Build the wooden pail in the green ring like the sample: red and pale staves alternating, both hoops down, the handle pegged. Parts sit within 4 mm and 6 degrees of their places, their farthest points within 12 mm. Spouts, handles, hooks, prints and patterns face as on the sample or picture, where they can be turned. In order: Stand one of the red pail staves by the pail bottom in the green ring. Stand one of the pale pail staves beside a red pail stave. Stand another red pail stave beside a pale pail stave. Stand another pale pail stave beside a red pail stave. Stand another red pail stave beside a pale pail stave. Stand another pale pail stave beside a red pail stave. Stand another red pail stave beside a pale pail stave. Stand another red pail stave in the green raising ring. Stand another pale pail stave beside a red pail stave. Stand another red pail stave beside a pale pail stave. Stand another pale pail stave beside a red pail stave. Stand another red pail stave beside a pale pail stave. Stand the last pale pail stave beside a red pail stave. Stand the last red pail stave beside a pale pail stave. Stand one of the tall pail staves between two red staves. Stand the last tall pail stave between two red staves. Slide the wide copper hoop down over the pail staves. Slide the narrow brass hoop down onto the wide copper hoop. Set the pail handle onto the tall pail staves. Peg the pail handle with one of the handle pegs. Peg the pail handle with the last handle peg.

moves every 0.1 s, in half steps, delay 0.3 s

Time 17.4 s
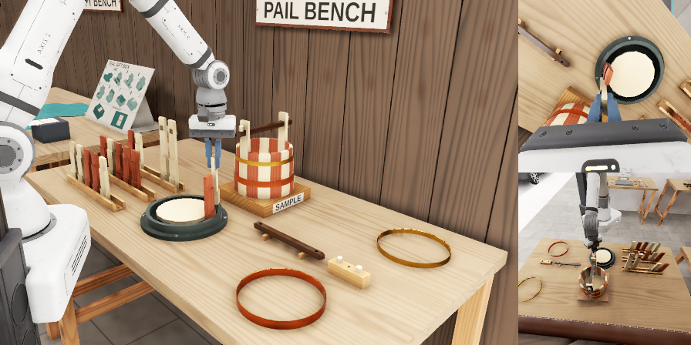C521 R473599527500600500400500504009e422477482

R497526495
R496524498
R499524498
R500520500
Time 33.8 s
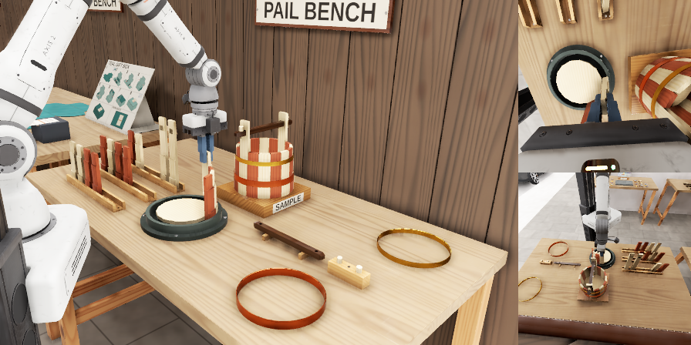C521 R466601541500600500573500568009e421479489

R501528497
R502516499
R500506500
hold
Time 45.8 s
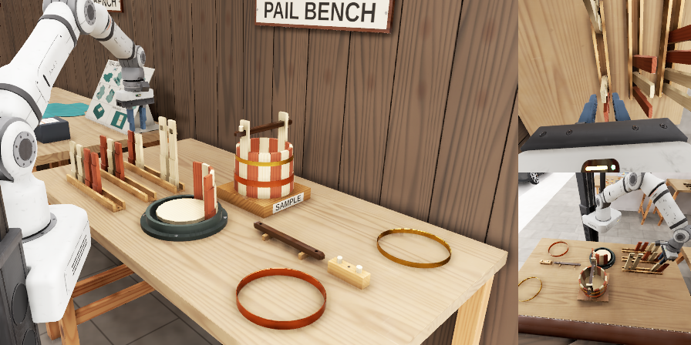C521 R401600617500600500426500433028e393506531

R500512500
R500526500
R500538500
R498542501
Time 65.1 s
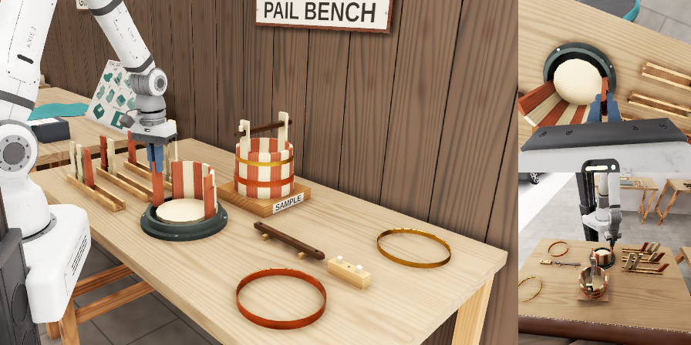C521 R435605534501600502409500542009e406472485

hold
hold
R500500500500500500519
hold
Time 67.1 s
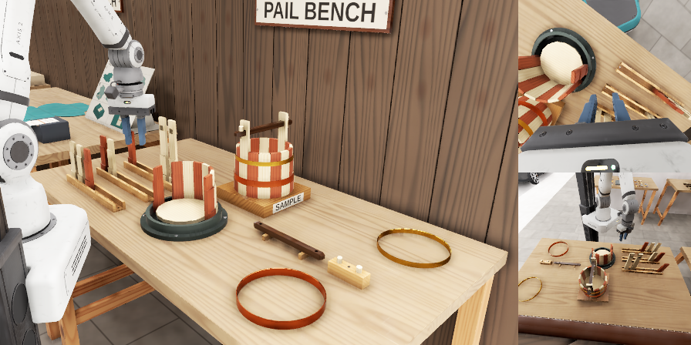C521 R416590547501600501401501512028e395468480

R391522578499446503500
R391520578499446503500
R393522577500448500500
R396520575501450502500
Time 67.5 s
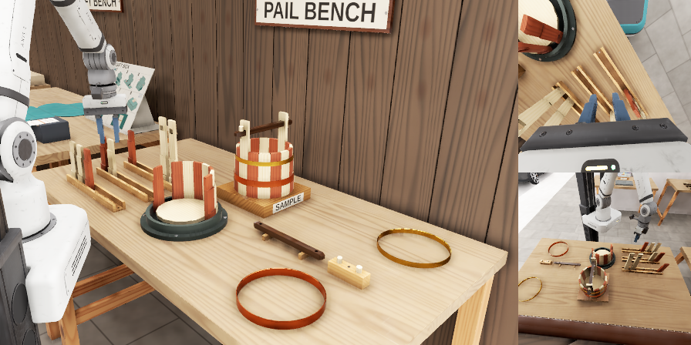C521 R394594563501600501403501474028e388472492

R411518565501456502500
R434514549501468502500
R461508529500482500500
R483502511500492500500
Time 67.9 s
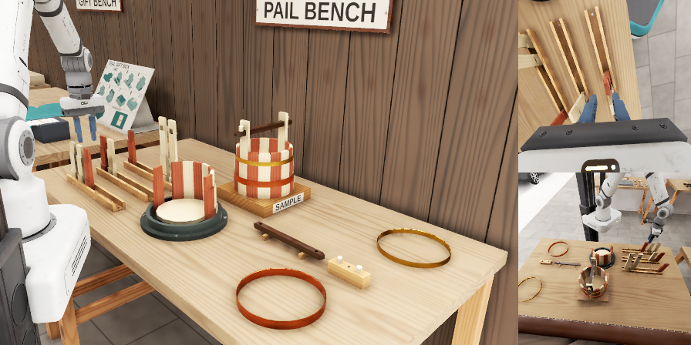C521 R372598578500600500419500441028e380480505

hold
R503500501501500502500
hold
hold
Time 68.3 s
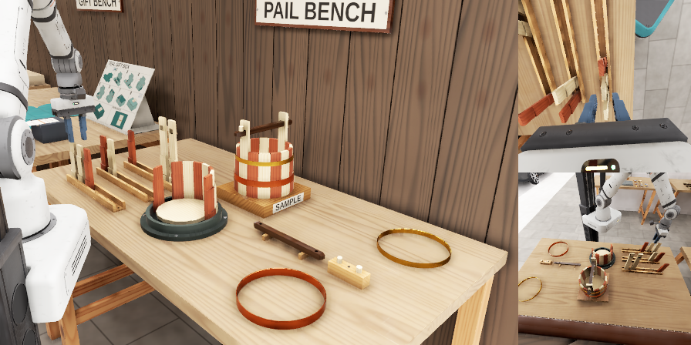C521 R365599583500600500427500431028e375484510

R500512500
R502526499
R502540499
R500542500
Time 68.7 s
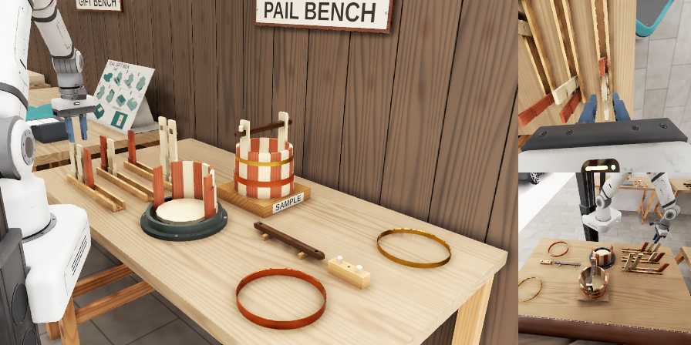C521 R365600583500600500427500432028e375484510

R500538500
R500530500500500500472
R502518499
hold
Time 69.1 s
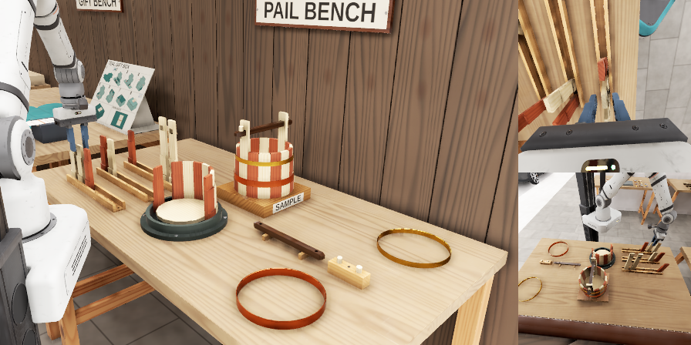C521 R365608583500600500427500432028e375487514

hold
hold
hold
R500494500
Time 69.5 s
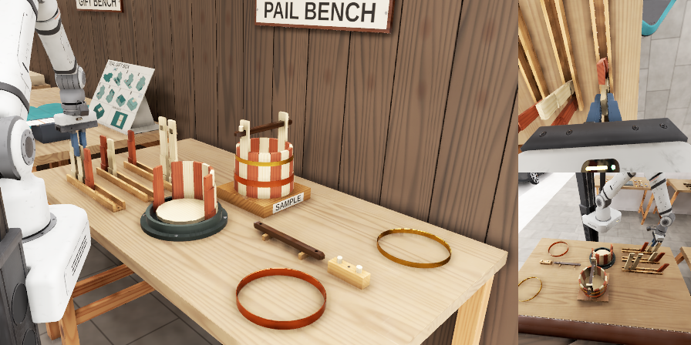C521 R365611583500600500427500432010e375489516

R500478500
R500454500
R499424498
R499400498
R502382499
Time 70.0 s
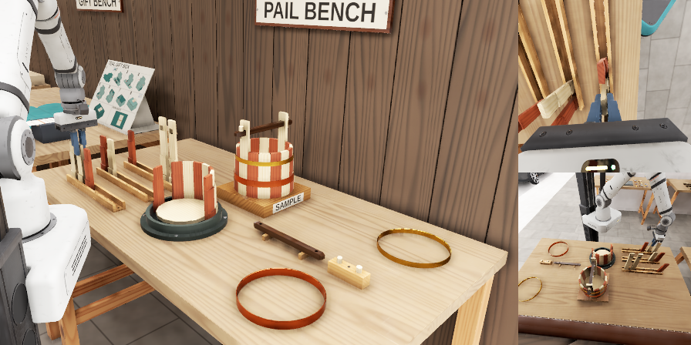C521 R365609583500600500427500432009e375488515

R502376499
R504378495
R507390488500504500500
R523420470500510500500
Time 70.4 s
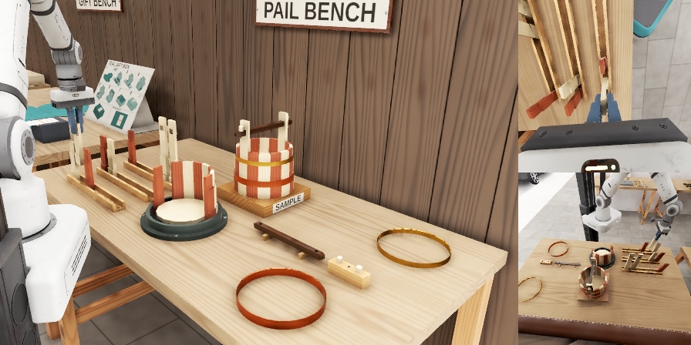C521 R365590583500600500427500432009e376481506

R539454447500516500500
R557482420498524501500
R568498404497530499500
R574504395499532498500
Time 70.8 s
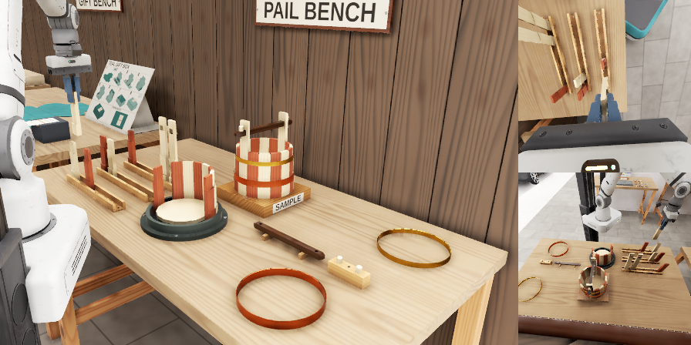C521 R366569582499600501426500433009e378474495

R574504395499532498500
R574504395500532500500
R575506396500532500500
R577510400499532498500
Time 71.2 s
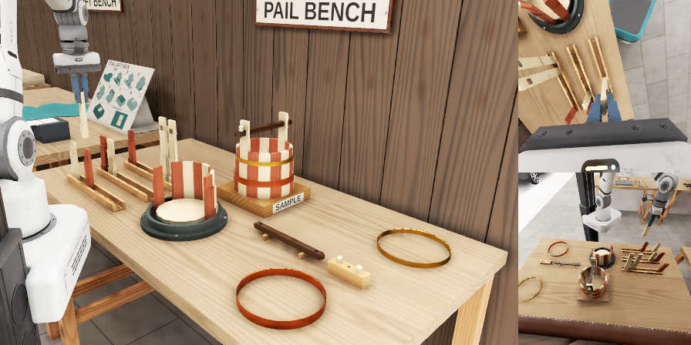C521 R380566562499600500414500450009e383467478

R579518406497530499500
R583542430497528499500
R587566453499524498500
R589584471499522498500
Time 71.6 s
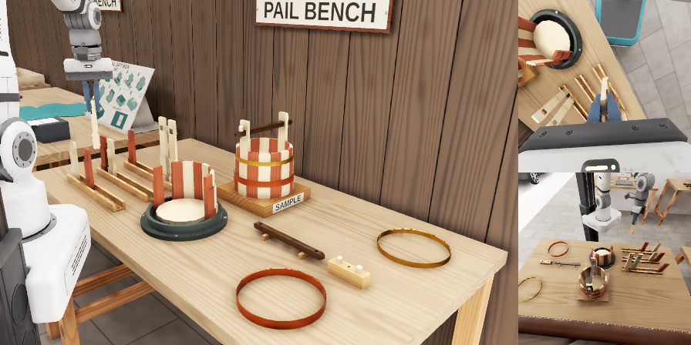C521 R396568541499600501404499471009e385463460

R590590480499520498500
R588590484499520498500
R582586486500518500500
R563566489502514499500
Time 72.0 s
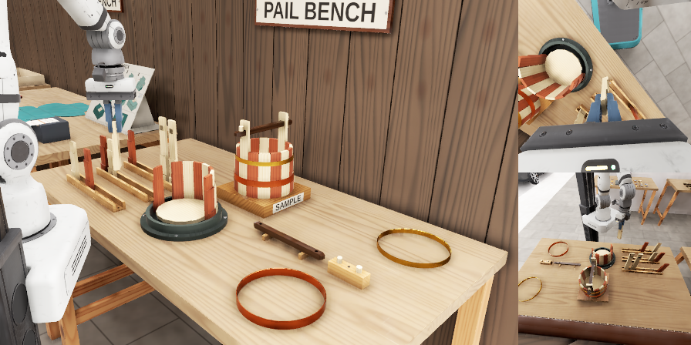C521 R413580529499600500401499489009e388463461

R543544493501508497500
R522522497
hold
R501500502500500500500
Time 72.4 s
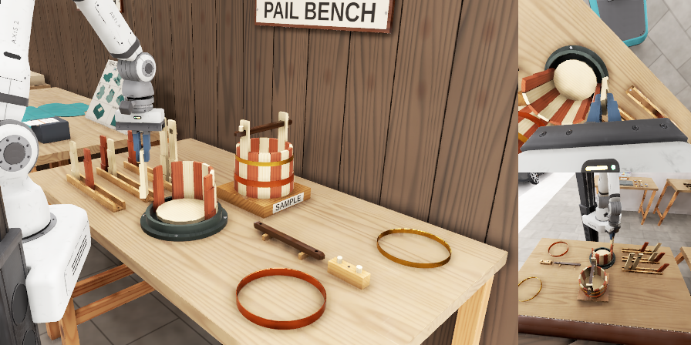C521 R429596526499600500400499502009e399467474

R500500500
R500502500
R503512501
R505520504503502501500
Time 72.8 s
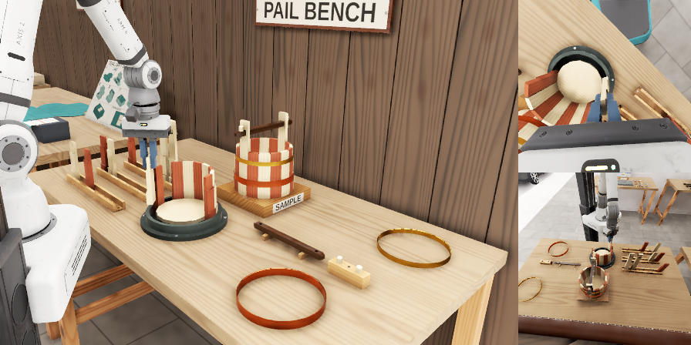C521 R432599525500600500400500503009e401468476

R504526507
R503526505
R502526503
R501526502
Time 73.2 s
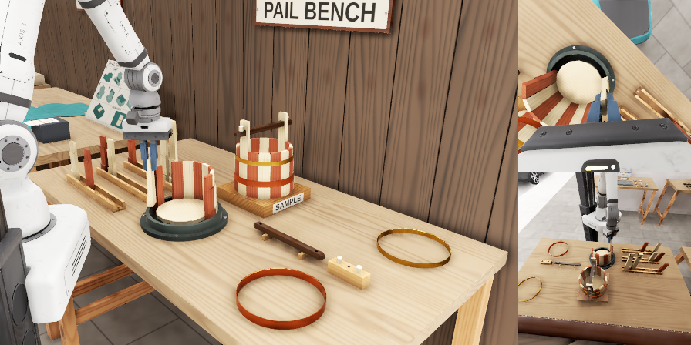C521 R433601526500600501400500504009e403469478

R498524501
R500520500
R500512500
hold
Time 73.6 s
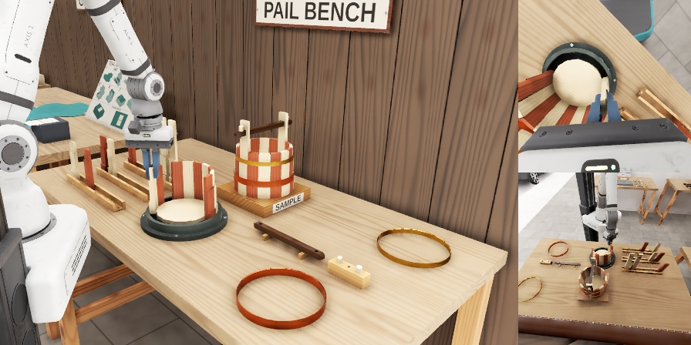C521 R433607527500600501400500504009e405471482

hold
R500502500500498500519
hold
R500502500500500500500
R500500500
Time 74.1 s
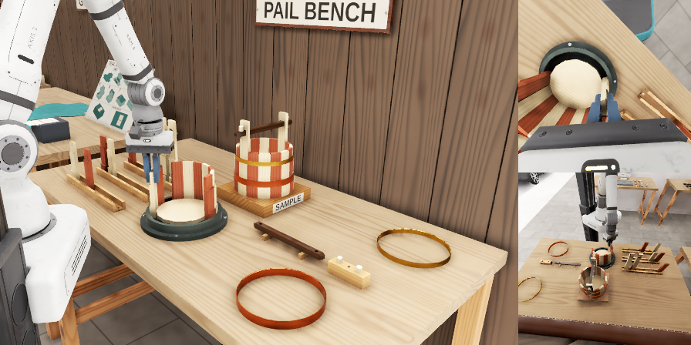C521 R433609527500600501400500504009e407472484

hold
hold
R500490500
R500470500
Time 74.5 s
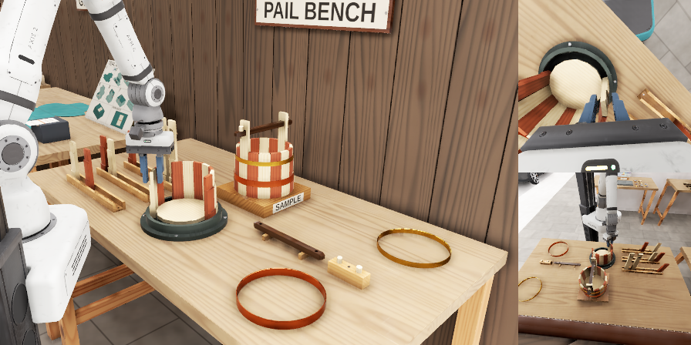C521 R433610527500600501400500504027e407472485

R498448501
R497430502500498500500
R481434515500492500500
R459452532500484500500
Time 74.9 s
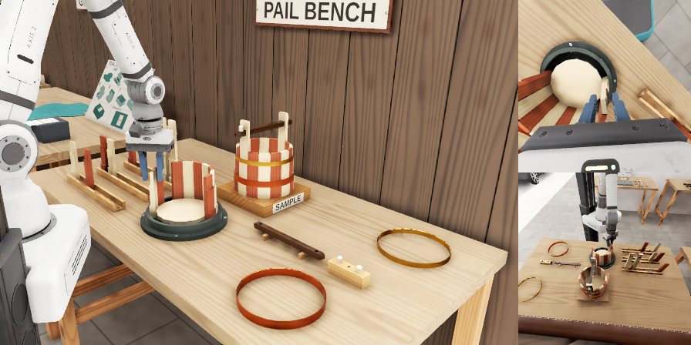C521 R433607527500600501400500504028e406471483

R434474552500476500500
R418490568500468500500
R406498575500464500500
R403500578500464500500
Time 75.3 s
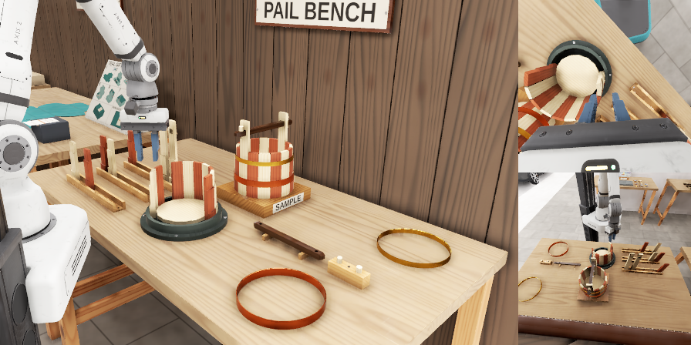C521 R429595530500600501400500498028e399467475

R403502578498464501500
R403502578500464500500
R403506578501462502500
R405512577501462502500
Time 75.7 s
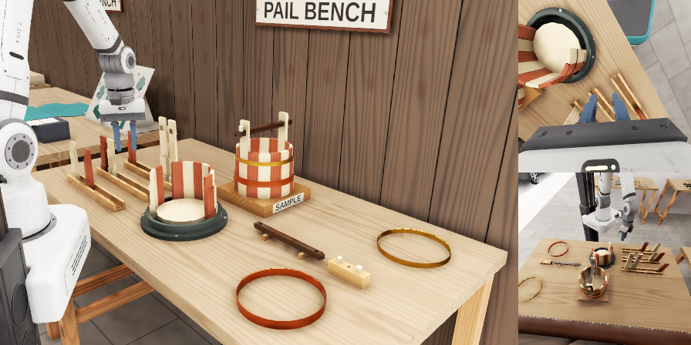C521 R411593544500600500403500474028e393468481

R408520574499464503500
R411526572500466500500
R425526560501472502500
R447520543501480502500
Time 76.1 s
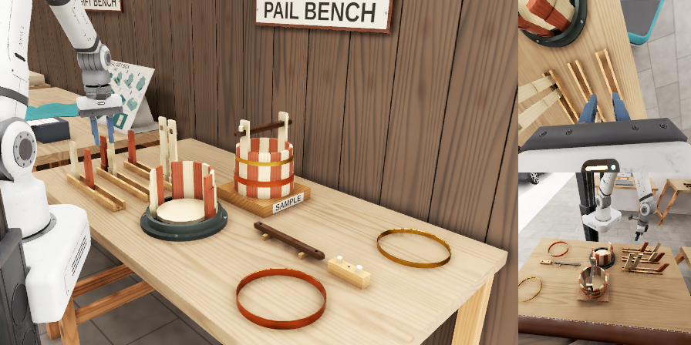C521 R391594560500600500414500450028e386472492

R471512525501488502500
R488504511
hold
R502500499500500500500
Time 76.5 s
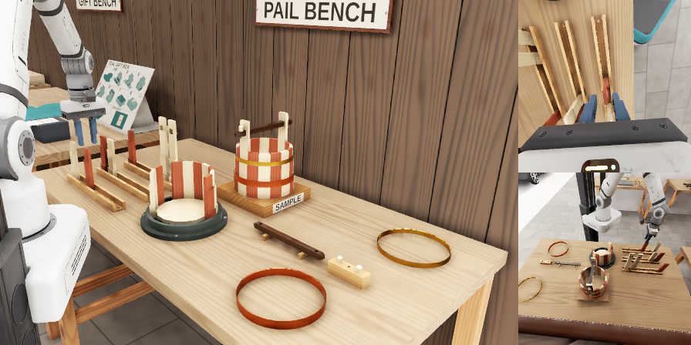C521 R376599572500600500425500434028e380478503

hold
R500506500
R500518500
R500532500
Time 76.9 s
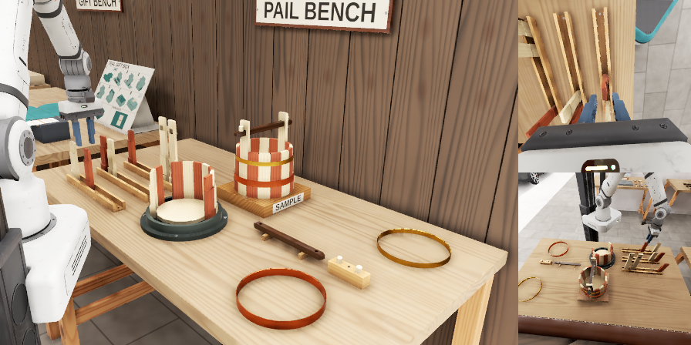C521 R374600574500600500427500432028e379479504

R500542500
R502542499
R502534499
R500524500500500500472
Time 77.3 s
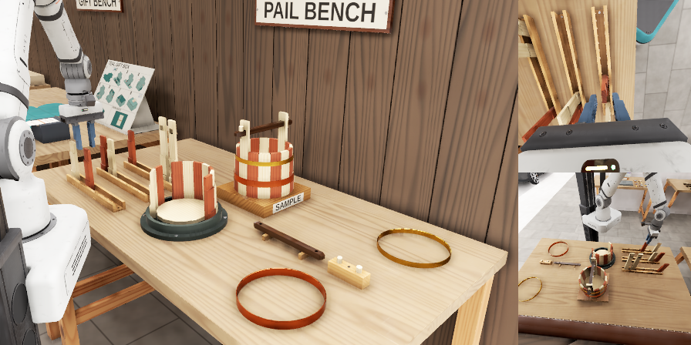C521 R374603574500600500427500432028e379481506

hold
R500502500
hold
hold
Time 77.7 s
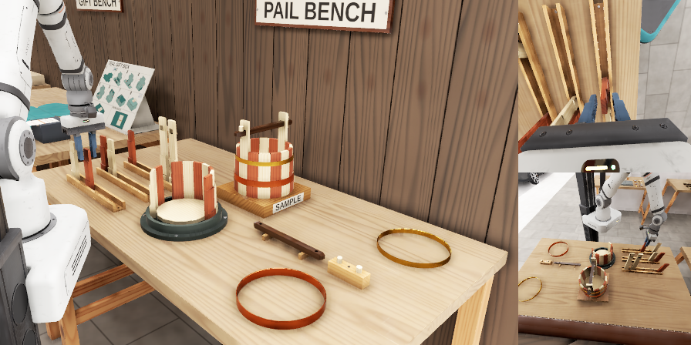C521 R374610574500600500427500432028e379484510

hold
hold
hold
hold
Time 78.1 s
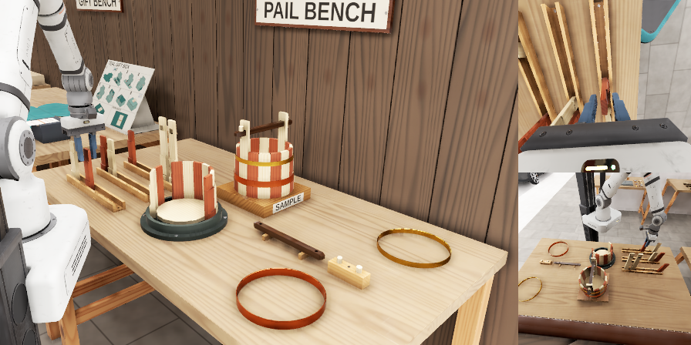C521 R374611574500600500427500432028e379484511

hold
hold
hold
R500488500
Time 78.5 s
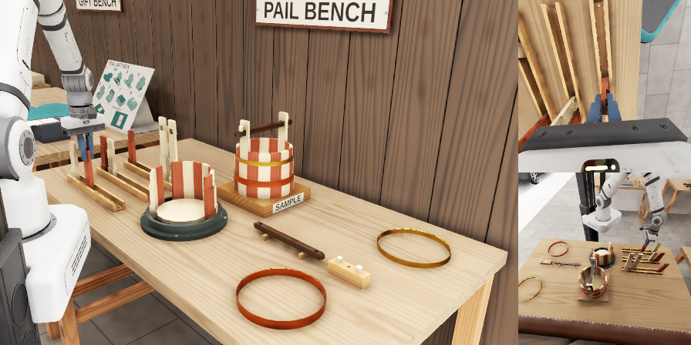C521 R374611574500600500427500432009e379484511

R500464500
R502434499
R507408496
R521404481500504500500
R546416457500510500500
R567434435500514500500
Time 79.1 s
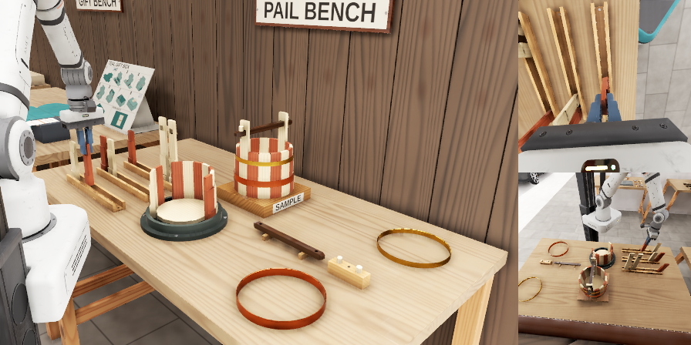C521 R374604574500600500427500432009e379481507

R583446420500516500500
R590454412497516499500
R594456410497518499500
R593456413499518498500
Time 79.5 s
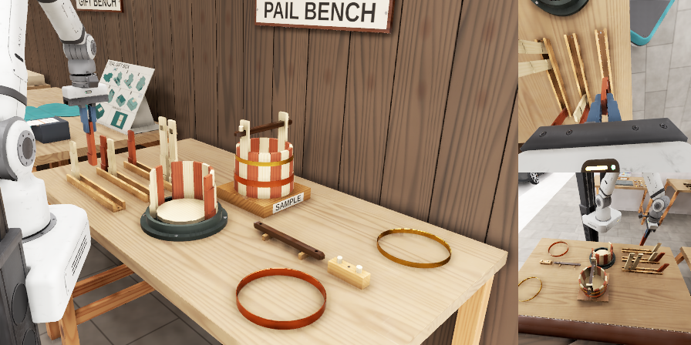C521 R383587566499600501423500436009e383472491

R593456413499518498500
R594456410499518498500
R594456410499518498500
R593458413499518498500
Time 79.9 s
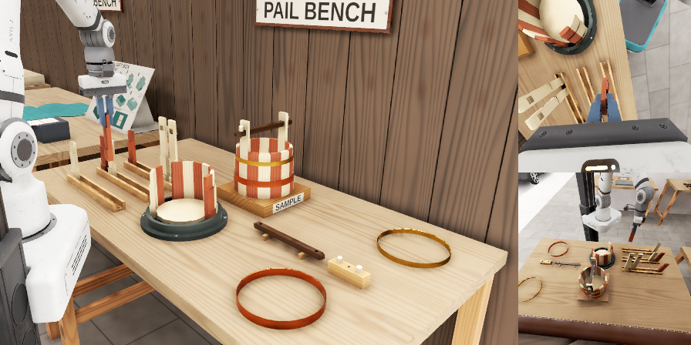C521 R401577548499600500416499446009e388465473

R590460415497516499500
R579476427497514499500
R560506445499512498500
R538548467
